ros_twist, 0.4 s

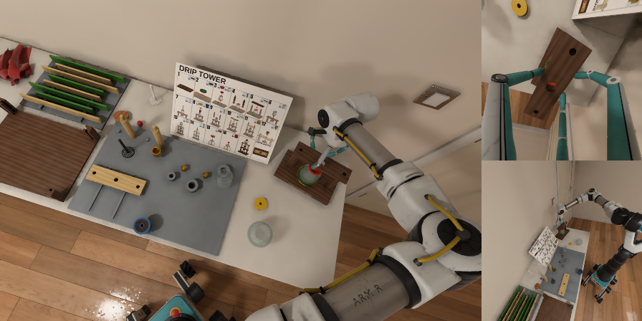R 133 -806 176, -3 -1 -100, 28 -96 0, 62, tips 0 -47 199, 28 19 198, -27 18 198. Base. Camera 124 -294 1001, 20 -33 -92, -69 -72 10

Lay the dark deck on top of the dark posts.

twist: {linear: {x: 0.000, y: 0.002, z: -0.041}, angular: {x: 0.00, y: 0.00, z: 0.00}}
gripper: {position: 0.047}
thumb: {thumb_x: 0.000, thumb_y: 0.000, thumb_z: 0.000}
index: {index_x: 0.000, index_y: 0.000, index_z: 0.000}
middle: {middle_x: 0.000, middle_y: 0.000, middle_z: 0.000}
cmd_vel: {linear: {x: 0.000, y: 0.000}, angular: {z: 0.000}}
